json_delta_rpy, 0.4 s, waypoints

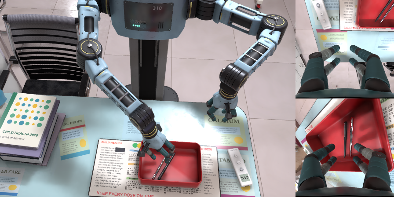R 603 84 78, 19 37 -91, -41 -81 -42, 44, tips 19 -30 131, 19 30 131, -19 30 131, -19 -30 131. L 479 291 193, 0 0 -100, -1 -100 0, 23, tips 19 20 131, 19 -19 131, -19 -19 131, -19 20 131. Camera 1084 36 1111, -59 -2 -81, -5 100 2

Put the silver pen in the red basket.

{"right": {"position": {"x": -25.2, "y": -37.4, "z": 94.9}, "rotation": {"roll": 0.0, "pitch": 0.3, "yaw": 0.1}, "grip": 0.40, "thumb": {"thumb_x": 0.0, "thumb_y": -0.5, "thumb_z": -0.1}, "index": {"index_x": 0.0, "index_y": 0.7, "index_z": -0.1}, "middle": {"middle_x": 0.0, "middle_y": 0.7, "middle_z": -0.1}, "ring": {"ring_x": 0.0, "ring_y": -0.6, "ring_z": -0.1}}, "left": {"position": {"x": -0.2, "y": 0.2, "z": 0.1}, "thumb": {"thumb_x": 0.0, "thumb_y": -0.1, "thumb_z": 0.0}, "index": {"index_x": 0.0, "index_y": -0.1, "index_z": -0.3}, "middle": {"middle_x": 0.0, "middle_y": -0.1, "middle_z": -0.3}, "ring": {"ring_x": 0.0, "ring_y": -0.1, "ring_z": 0.0}}}
